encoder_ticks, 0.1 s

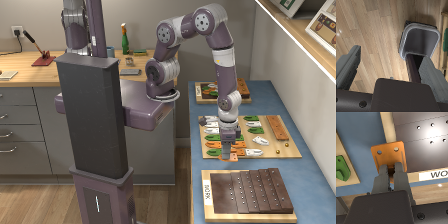R joints 106 20 35 113 4 12 -41, -18 -467 99, 2 1 -100, -94 -35 -2, 11. L joints 32 21 -1 115 0 44 -32, 364 378 263, 0 0 -100, 0 -100 0, 94. Torso joints 852. Base. Camera -1066 -697 849, 81 35 -47, 39 -92 -3
3257,2274,2451,3338,2092,2185,1585,11,2412,2288,2037,3362,2051,2553,1681,94,852,0,0,2048

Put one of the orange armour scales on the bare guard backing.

3354,2316,2424,3276,2049,2229,1530,0,2412,2287,2037,3363,2050,2552,1682,94,852,0,0,2048
